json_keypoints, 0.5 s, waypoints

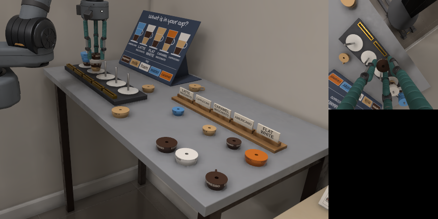R 483 142 142, -1 0 -100, -100 -6 1, 38. Base. Camera -18 -987 444, 55 74 -39, 81 -58 5
{"arm": {"points": [483.8, 142.2, 261.9, 511.9, 143.5, 141.6, 453.6, 140.2, 142.2]}, "base": [0.0, 0.0, 0.000]}

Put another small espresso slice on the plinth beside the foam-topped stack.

{"arm": {"points": [552.2, 207.5, 248.9, 577.0, 208.9, 129.0, 528.1, 206.1, 128.9]}, "base": [0.0, -0.1, 0.000]}
